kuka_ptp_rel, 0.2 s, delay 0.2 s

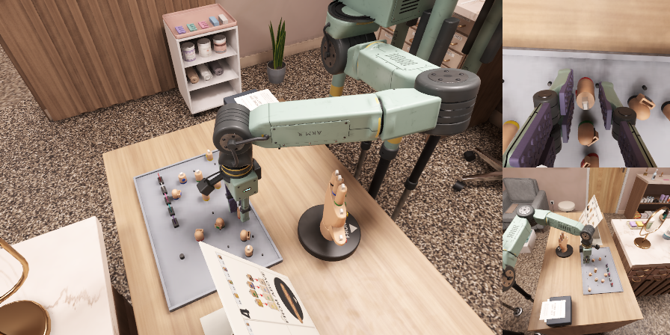R joints -80 104 91 111 77 84 -29, 649 189 37, 0 0 -100, 2 100 0, 25. Torso joints 610. Base. Camera 815 594 658, -30 -61 -74, -88 47 -3

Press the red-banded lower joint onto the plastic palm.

PTP_REL {A1 0.01, A2 -0.04, A3 0.06, A4 0.03, A5 0.02, A6 -0.01, A7 0.00}
GRIP(0.0)
